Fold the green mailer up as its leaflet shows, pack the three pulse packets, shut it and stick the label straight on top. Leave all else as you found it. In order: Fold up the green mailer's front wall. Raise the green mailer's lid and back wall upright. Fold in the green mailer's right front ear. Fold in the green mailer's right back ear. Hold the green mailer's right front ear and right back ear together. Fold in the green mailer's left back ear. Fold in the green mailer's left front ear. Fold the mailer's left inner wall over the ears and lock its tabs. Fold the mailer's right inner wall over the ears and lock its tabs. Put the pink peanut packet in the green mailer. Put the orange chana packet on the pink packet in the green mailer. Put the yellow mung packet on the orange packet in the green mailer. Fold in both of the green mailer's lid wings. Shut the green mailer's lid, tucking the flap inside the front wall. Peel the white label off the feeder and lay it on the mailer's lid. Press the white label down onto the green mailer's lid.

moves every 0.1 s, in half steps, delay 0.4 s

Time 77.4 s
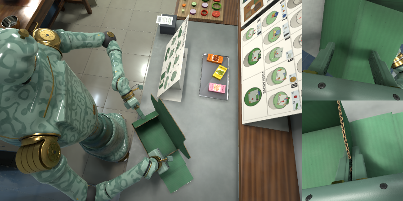C569 R516741263549582529551500414002e424708216 L482725312550561439532421447060e433687414

L521530484521486497493
L519534489530484501500
L513528500533486505492
L512524503535488506500
L513520504537490507490e534484448
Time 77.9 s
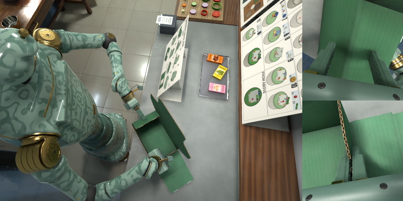C569 R516741263549582529551500414002e425708216 L483726311553563443533423445053e434689409

L510518507537492507500e533480450
L510516507535492506490
L511516510536494509500
L512512508536494509491
L510510512535496510500
